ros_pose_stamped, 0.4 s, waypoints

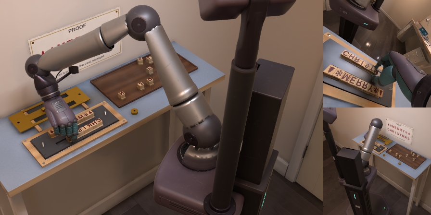R 460 112 32, -1 1 -100, -90 44 1, 14, tips 15 26 125, 16 65 126, 7 45 63, -10 42 56, -22 42 51. Base. Camera -205 874 1013, 31 -68 -66, -90 -43 2
pose: {position: {x: 0.4599, y: 0.1125, z: 0.0317}, orientation: {x: -0.530, y: 0.848, z: 0.006, w: 0.000}}
gripper: {position: 0.0142}
thumb: {thumb_x: 0.0151, thumb_y: 0.0258, thumb_z: 0.1245}
index: {index_x: 0.0161, index_y: 0.0652, index_z: 0.1257}
middle: {middle_x: 0.0066, middle_y: 0.0448, middle_z: 0.0628}
ring: {ring_x: -0.0104, ring_y: 0.0421, ring_z: 0.0563}
little: {little_x: -0.0219, little_y: 0.0416, little_z: 0.0511}
base: {forward: 0.0000, left: 0.0000, turn_left: 0.000}

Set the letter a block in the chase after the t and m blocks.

pose: {position: {x: 0.4571, y: 0.0730, z: 0.0707}, orientation: {x: -0.422, y: 0.907, z: 0.000, w: -0.012}}
gripper: {position: 0.0127}
thumb: {thumb_x: 0.0152, thumb_y: 0.0273, thumb_z: 0.1245}
index: {index_x: 0.0151, index_y: 0.0661, index_z: 0.1257}
middle: {middle_x: 0.0066, middle_y: 0.0437, middle_z: 0.0722}
ring: {ring_x: -0.0103, ring_y: 0.0404, ring_z: 0.0642}
little: {little_x: -0.0212, little_y: 0.0397, little_z: 0.0549}
base: {forward: 0.0000, left: 0.0001, turn_left: 0.000}
